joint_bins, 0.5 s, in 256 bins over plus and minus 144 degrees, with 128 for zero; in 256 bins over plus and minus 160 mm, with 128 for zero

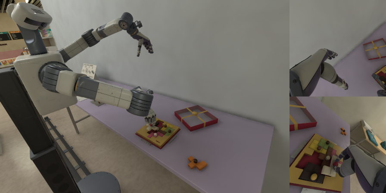R joints 61 45 -90 103 49 -109 154, 464 -293 73, 0 0 -100, -4 -100 0, 5, tips 15 32 124, 16 59 125, 6 45 63, -10 43 56, -22 41 51. L joints 113 -4 -87 64 -105 87 -112, 608 -122 483, 0 0 -100, -100 0 0, 96, tips 15 12 123, 21 -106 124, 4 -106 125, -13 -107 122, -28 -104 102. Torso joints 802. Base. Camera 16 -871 622, 53 73 -43, 77 -63 -11

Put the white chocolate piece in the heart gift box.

127 127 128 126 127 129 128 0 129 128 128 128 128 128 128 128 128 128 128 128 128 128 128 128 128 128 128 128 128 128 255 128 128 128 128 128 128 128 128 128 128 128 128 128 128 128 128 128 128 128
